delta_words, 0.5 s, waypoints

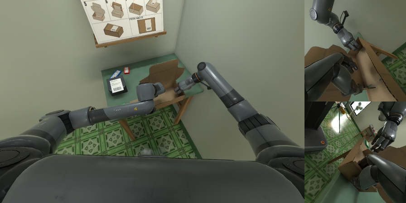R 200 609 466, -12 95 29, -93 -1 -38, 5, tips 17 41 122, 25 63 124, 6 63 122, -14 43 56. L 18 548 395, -24 90 37, -83 0 -55, 44, tips 17 -16 123, 26 -77 125, 6 -77 125, -13 -40 66. Base. Head 2 58. Camera 1446, 0 85 53, 100 0 0

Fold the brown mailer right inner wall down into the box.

R left 5 down 7 near 4 tipnear 3 cw 1 tipright 1 open 10t500493500i501505500m500506500r500500501 L down 1 away 2 tipaway 0t500500500i500500500m500500500r500500500 B500500500 E499500
